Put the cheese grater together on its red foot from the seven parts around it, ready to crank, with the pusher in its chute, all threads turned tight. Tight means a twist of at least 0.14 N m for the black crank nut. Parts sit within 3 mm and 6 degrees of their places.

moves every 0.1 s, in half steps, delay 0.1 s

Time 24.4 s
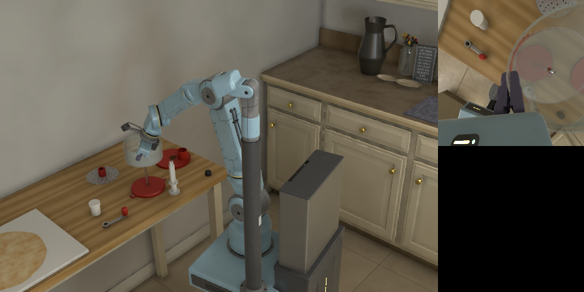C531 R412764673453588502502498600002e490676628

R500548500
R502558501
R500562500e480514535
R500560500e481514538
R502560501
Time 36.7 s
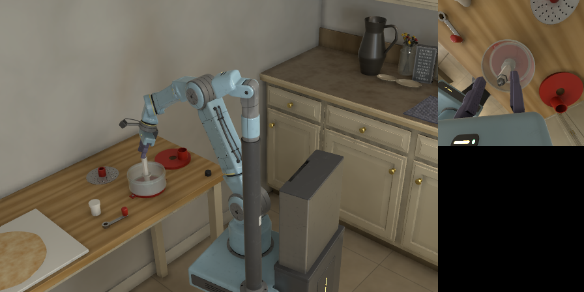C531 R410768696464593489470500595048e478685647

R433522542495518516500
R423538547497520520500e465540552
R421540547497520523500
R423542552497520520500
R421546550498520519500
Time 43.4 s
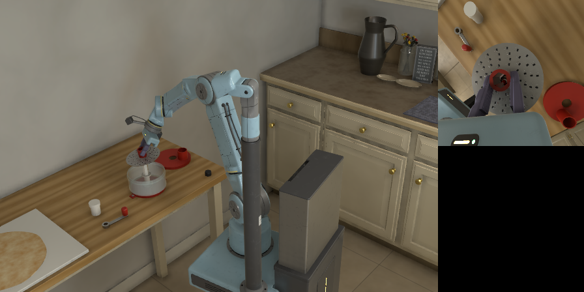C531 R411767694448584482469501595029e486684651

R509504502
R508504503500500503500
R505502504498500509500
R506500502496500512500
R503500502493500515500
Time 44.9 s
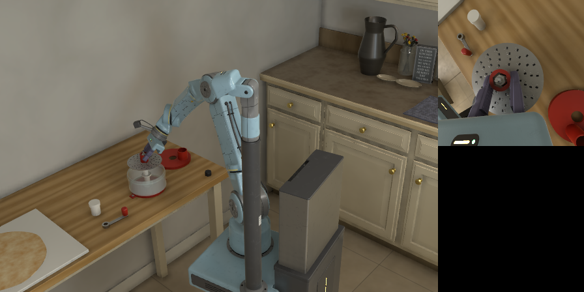C531 R412774694436574478469501595029e489686657

R500554500e496522535
R500548500
R500536500
R500522500
R502512501
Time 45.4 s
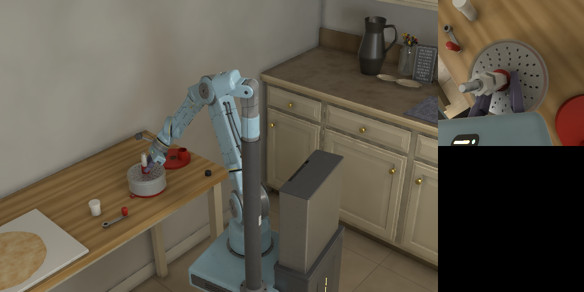C531 R412786694436574478469501595029e487691665

R500504500500500500514
hold
hold
hold
hold
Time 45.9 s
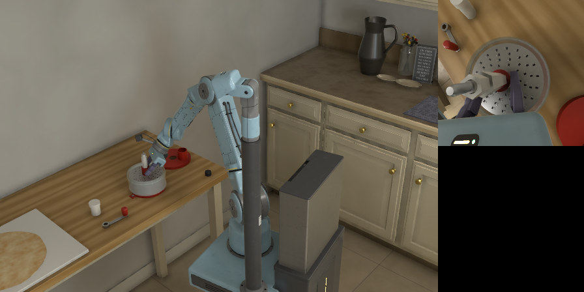C531 R412788694436574478469501595043e487692666

hold
R499490504
R500476510
R501456511
R506438515501500498517
R520436530502500494500
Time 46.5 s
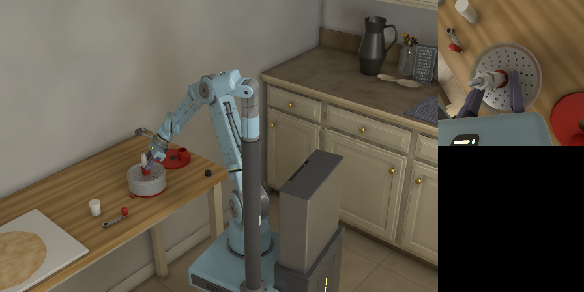C531 R412781696436574478469501595043e488690664

R532446550502502491500
R543472568503502490500
R549498578504502488500
R553514586504504488500
R553518586505504486500
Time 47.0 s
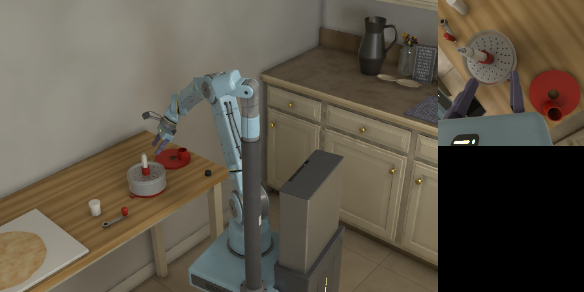C531 R423772713443580482471501596060e490689662

R552520583505502486500
R552522583504502488500
R554528584504504488500
R550534579504504488500e505538549
R544542571503502490500e505542549
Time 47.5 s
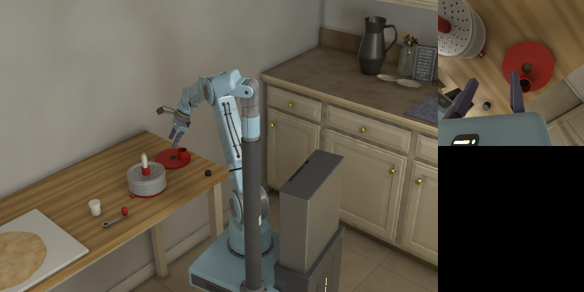C531 R438779736453587486473501596060e490697674

R541546564502502491500e503542545
R529538545502502494500e502532534
R518528526502502497500
R507514513
R502506504
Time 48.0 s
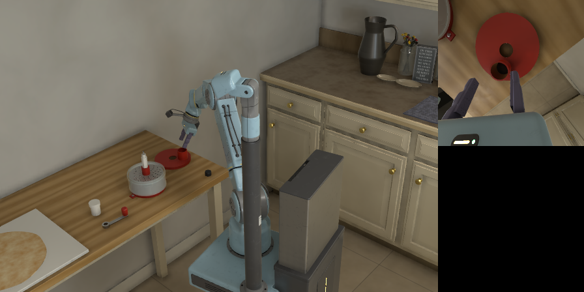C531 R446788748458590488475501597060e491706685

hold
hold
R494510498501500498500
R489524494
R489538494
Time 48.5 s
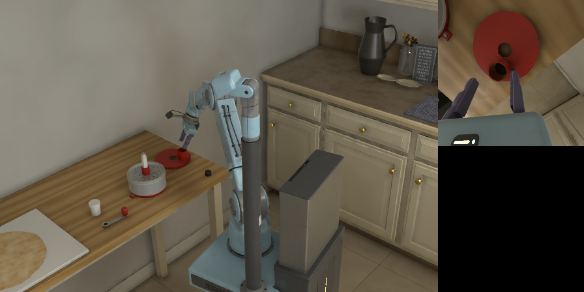C531 R446791748458590489475500597060e491707685

R492542497
R495540496
R499534494
R502524494
R502518494
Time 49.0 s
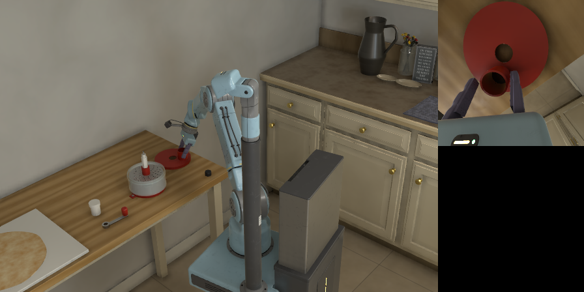C531 R444800747458590489475500597060e489711688

hold
R501502498
hold
R500500500500500500460
R500500500500500500460
R500500500500500500460
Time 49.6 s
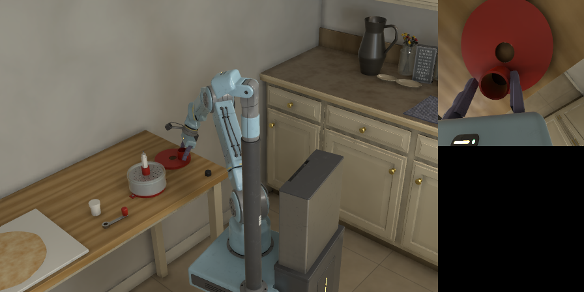C531 R445802746458590489475500597058e489711688

R501500498500500500460
R500500500500500500490
R500500500500500500490
R500500500500500500490
hold
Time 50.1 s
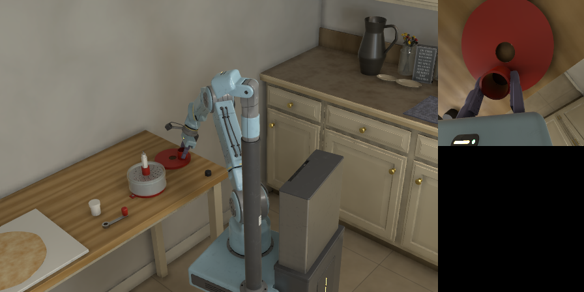C531 R445802746458590489475500597042e489711688

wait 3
R500482500
R498460499500498500500
R498432493500490500500
R495416486500480500500
R490420477500462500500
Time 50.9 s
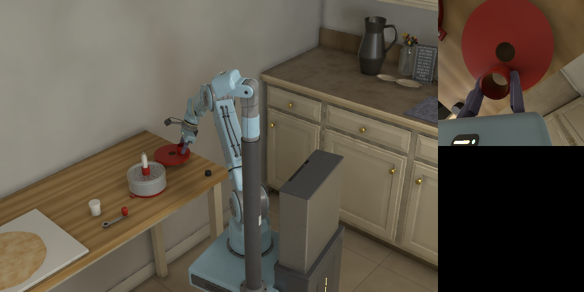C531 R444797746459590488473500596042e489708685

R486436466500446500500
R483456459500432500500
R484468455500424500500
R484476455500422500500
R483476454500418500500
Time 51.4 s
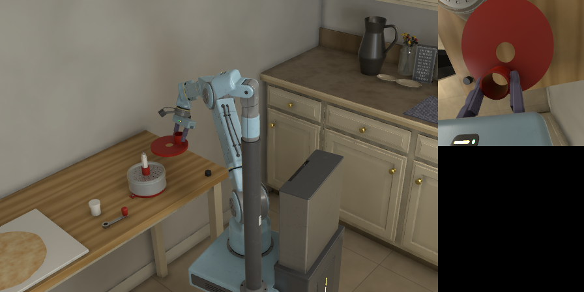C531 R441778737471590469427500568042e489705683

R483476454498418499500
R481478455498418499500
R483478457500418500500e476506495
R483476457500418500500
R486474459500420500500
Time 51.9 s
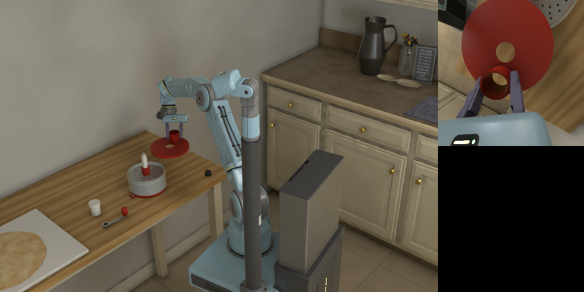C531 R436771725501590457400501498042e483707682

R483474459498420499500
R485476461498422499500
R484476462500420500500
R484476462500420500500
R482474464500422500500
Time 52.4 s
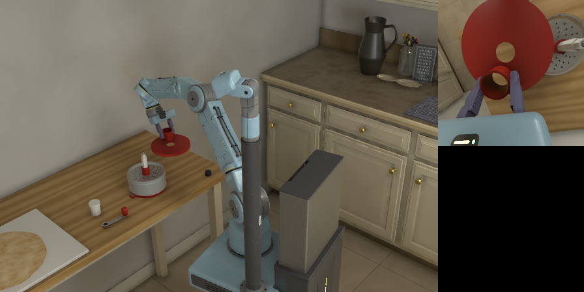C531 R432764714531590470429501429042e475704675

R481476465500422500500
R480474464500420500500e498472463
R480474464500420500500
R480476464500422500500
R475480461500422500500
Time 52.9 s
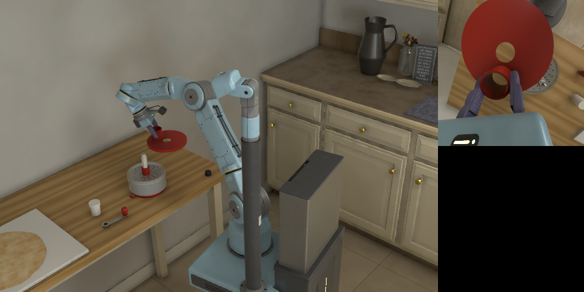C531 R427758704544590499498500400042e474696664

R473486456501422498500
R469494451500422500500
R466498446500422500500e520476470
R464502445500424500500
R468506450500432500500
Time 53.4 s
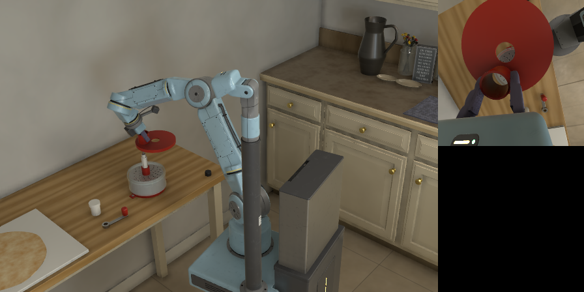C531 R418755692532590530568500427042e477688653

R473506459500448500500
R484504472500466500500
R491502485500482500500
R496500495500494500500
hold
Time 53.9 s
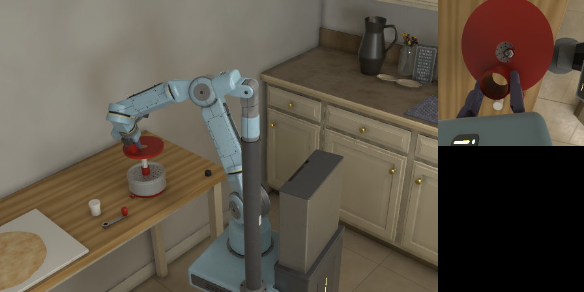C531 R412756682517590541593499462042e480685649

hold
R500514503
R499534504500500503500
R498554503
R499562502500500503500
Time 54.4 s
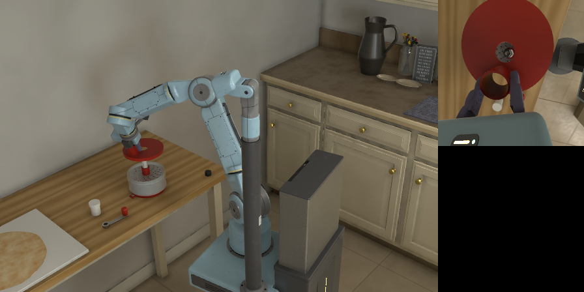C531 R412760682516590540593500463042e480686650

R503562502497500508500e501514528
R506554502495500514500
R506538502496500515500
R503526500496500512500
R503518500498500506500
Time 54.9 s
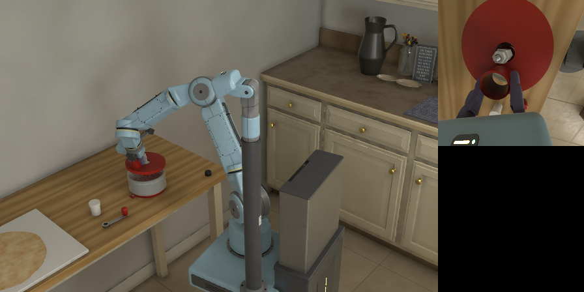C531 R413775683508592538593507463042e480689656

R502514501
R500510500
R500506500
R494504498
R490502497
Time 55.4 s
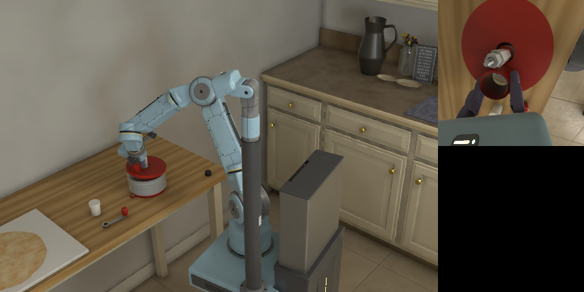C531 R413778683506593537592509463042e480689657

R491502498
R493502500
R494502501502498497500
R494502501503498492500
R496504502505498491500
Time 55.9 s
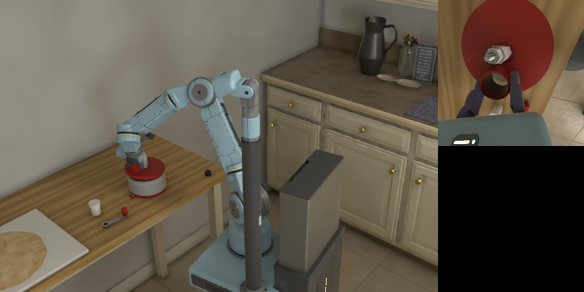C531 R412779682507593537592508462042e478690658

R499504502505498491500
R500506503505498491500
R500506503503500492500
R502504501
hold
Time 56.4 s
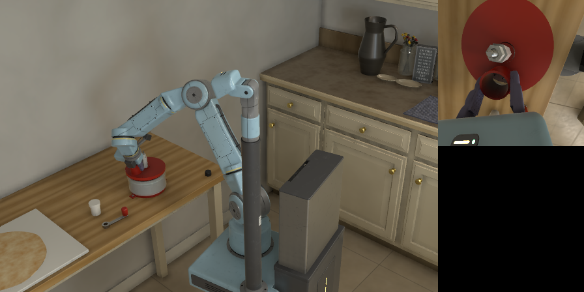C531 R412780682516590540593500463042e473692657

hold
hold
R497502500502500497500
R496504499504500495500
R496508499502500494500
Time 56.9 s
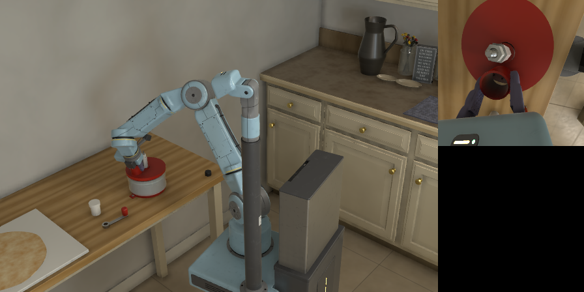C531 R412781682517590541593499463042e472693657

R499508502
R502508501501498498500
R505504504
R506502502500500503500
R508502503
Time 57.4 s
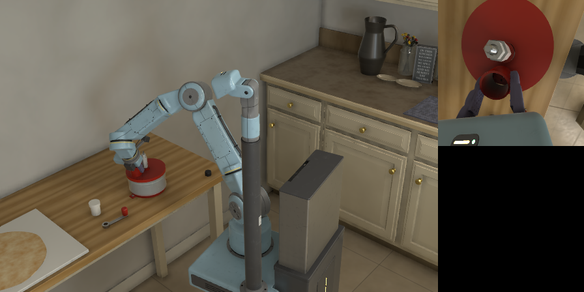C531 R412782682520589541593497463042e470694658

R503502502499500504500
R499506502499500504500
R499506502
R499508502500500500514
hold
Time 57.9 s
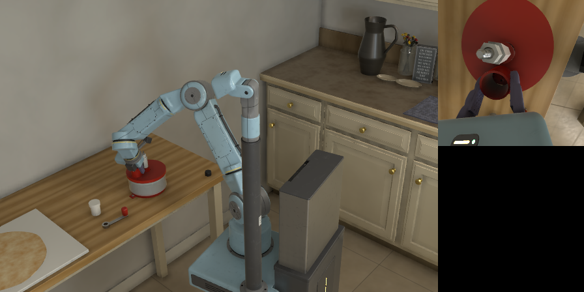C531 R412784682516590540593500463042e472693658

hold
hold
hold
hold
R504490498
R508476496
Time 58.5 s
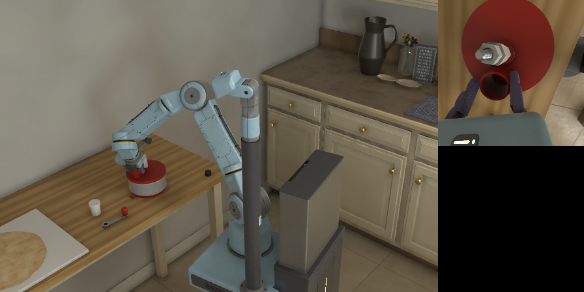C531 R412784683516590540593500463056e472694659

R502456491500494500500
R489444489500482500503e523480483
R469452478499464502503
R452472468497446500503
R437490457497430500500
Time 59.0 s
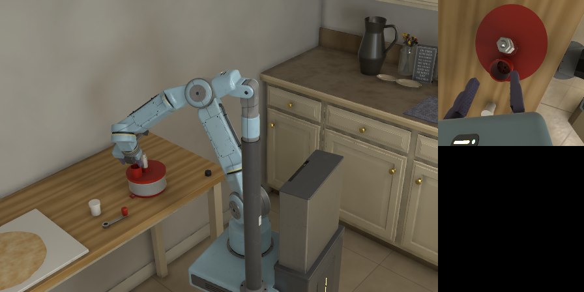C531 R409773680510590542597500477059e476689654

R428504450497422500500
R420522443496422499500
R415538437496426499500e460536532
R421550442497436500500
R432554448497448500500
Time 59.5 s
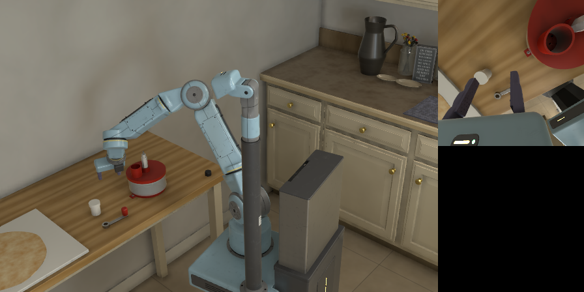C531 R389776665483592536589500545059e471693657

R446546459497464500500
R465532473498476499500
R483516487500488500500
hold
hold
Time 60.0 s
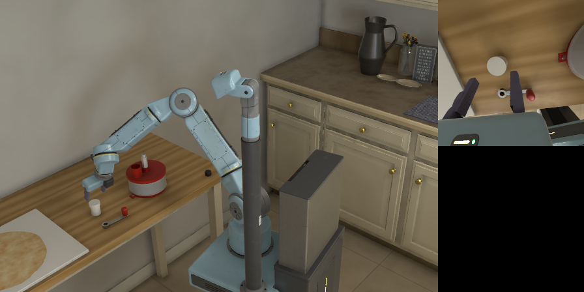C531 R377787656473592527571500570059e460702661

hold
R495516504
R490530507498500499500
R487542507
R488544506
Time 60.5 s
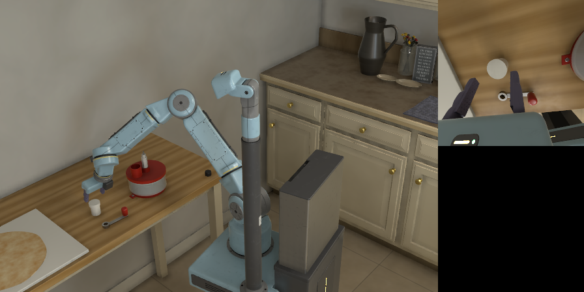C531 R375790657473592527571500570059e458704662

R490538500e480526510
R492524494
R496510495
hold
hold
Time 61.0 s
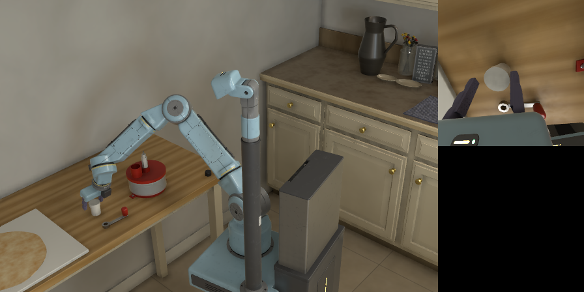C531 R373798656473593527571500571059e454709663

R500500500500500500460
R498500499500500500460
R498500499500500500460
R500500500500500500460
R500500500500500500460
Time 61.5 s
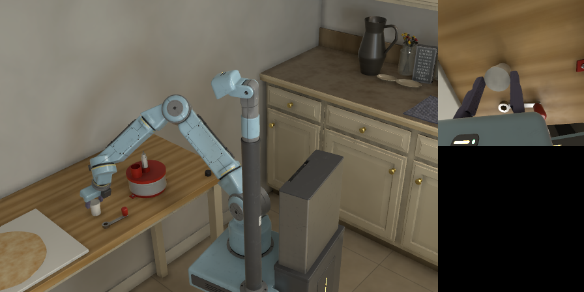C531 R373798656473593527571500571041e454709663

hold
hold
hold
R502482501
R506460505500504500500
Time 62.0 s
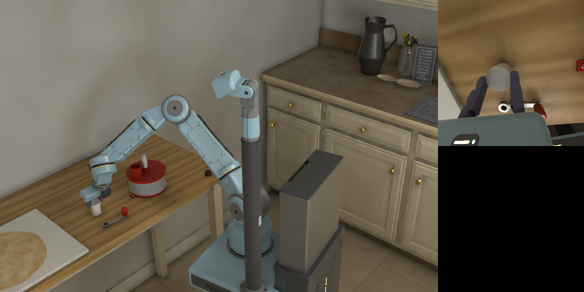C531 R373798656473593527571500571040e454709663

R520434513500514500500
R533422523500522500500
R542430530500530500500
R550444536498536499500e545464491
R554452539498538499500e543468493
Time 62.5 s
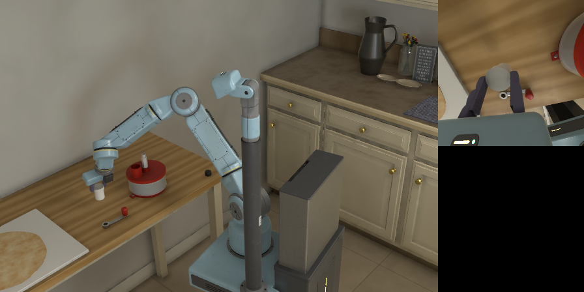C531 R378783660476592530579500561040e463699660

R554454539500538500500e543468487
R552456535501536498500
R552458537501536498500
R555460540500538500500
R558464539498538499500
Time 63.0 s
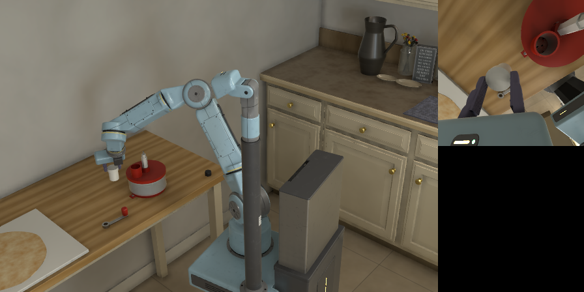C531 R394769671490593536596500527040e475691656

R560474541498536499500
R558488542500534500500
R549498535501526498500
R535502524501518498500
R519504512500510500500
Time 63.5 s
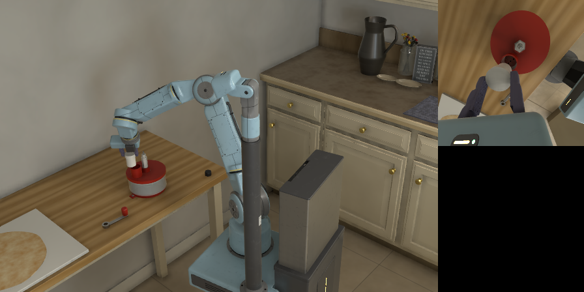C531 R409763682502593537600500495040e483686653

hold
hold
hold
R497508500e499506512
R496514502
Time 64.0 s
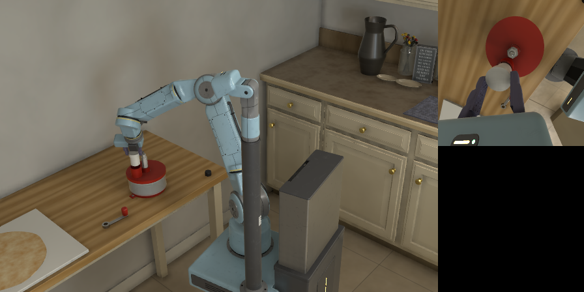C531 R412764683504593537600500491040e484685652

R498518503
R500518500
R500520500
R500526500
R500532500
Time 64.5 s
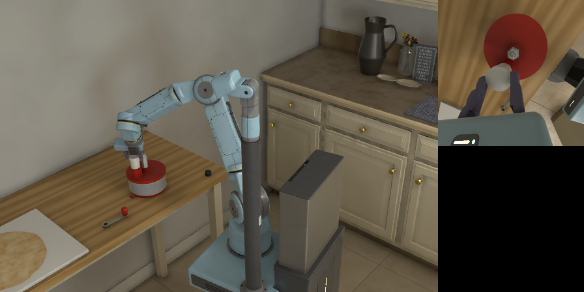C531 R411769684503593537600500491040e483687655

R500532500
R500526500
R500520500
R500510500
R500504500500500500513
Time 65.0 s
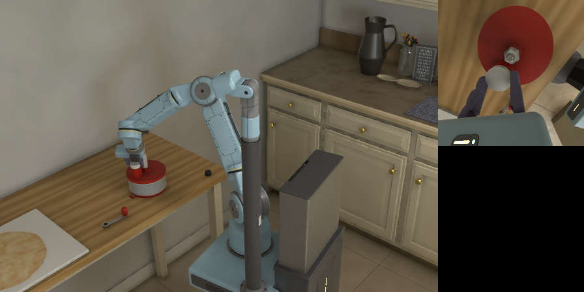C531 R411776684503593537600500491040e481689658

hold
hold
hold
hold
hold
R506490499
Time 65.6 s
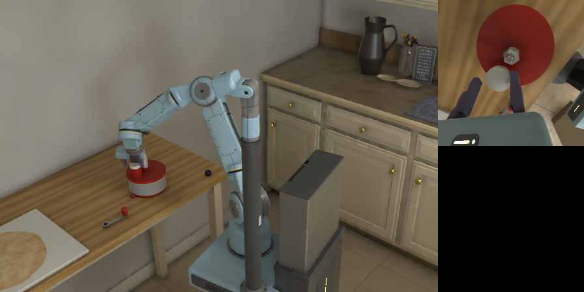C531 R411777684503593537600500491053e480690658

R508480496
R501472486500502500500
R489472471499504502491
R478496450496508502500
R468522430493512500500
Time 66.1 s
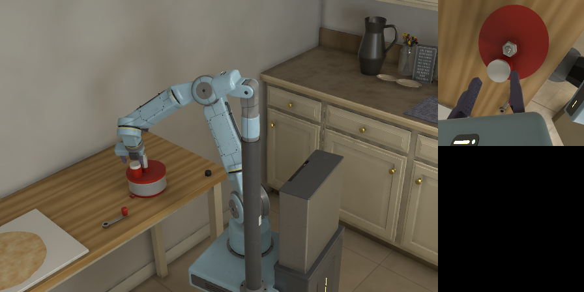C531 R411772680503593537599501490051e482687655

R459538416493514500500e446524504
R458544410492514501500
R459544408492514501500
R458544407492516501500
R456544406493516502500
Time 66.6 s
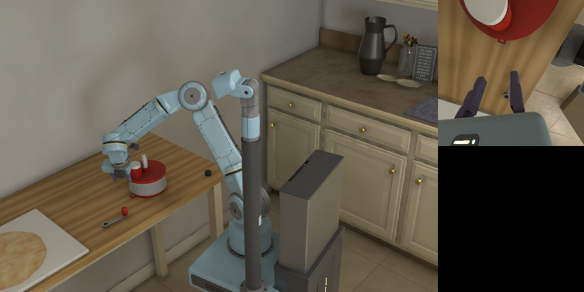C531 R401781658507595530597500477044e468693654

R458546410493514502500e436536488
R459546413493512502500e436540488
R463546421493510502500
R473536439496508502500
R482524461497506500500
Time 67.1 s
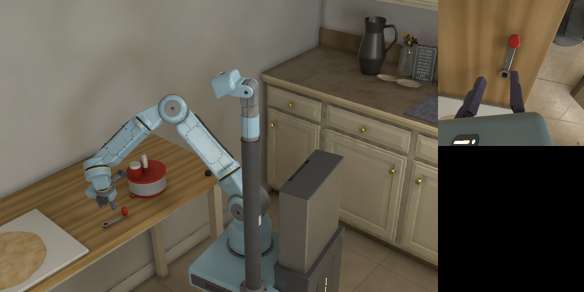C531 R389793634509597523594500465044e450703650

R490514480
R496504495499500502500
hold
R502500501
R500502500
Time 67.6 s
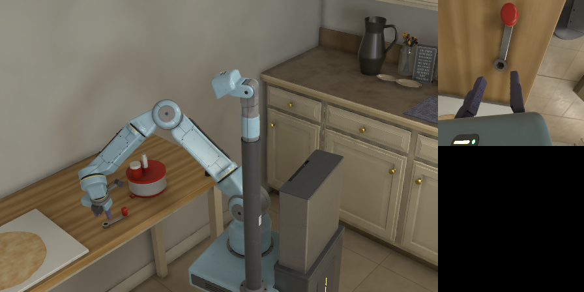C531 R387797629508597521593500462044e446706648

R499514504501498498500
R498528509503494500500
R498542509503492500500
R498544509503494500500
R492536507503496500500
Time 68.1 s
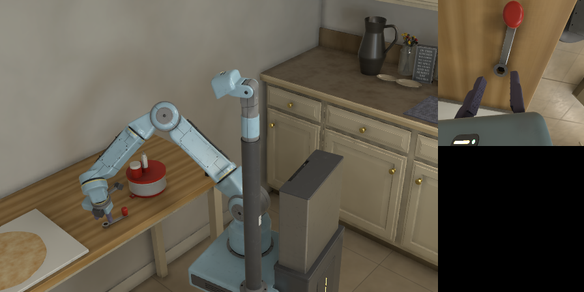C531 R387802630508597523594500466044e444708648

R491524505
R493510502
hold
hold
R500500500500500500460
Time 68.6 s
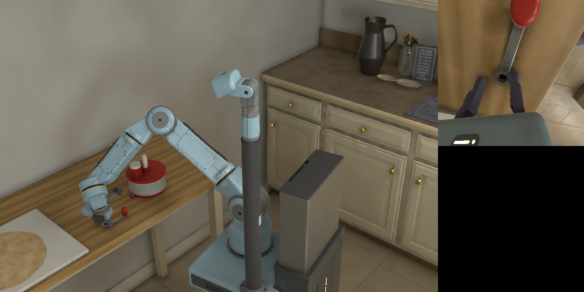C531 R385808631508597524595500467044e441712649

R500500500500500500460
R500500500500500500460
R500500500500500500469
hold
hold
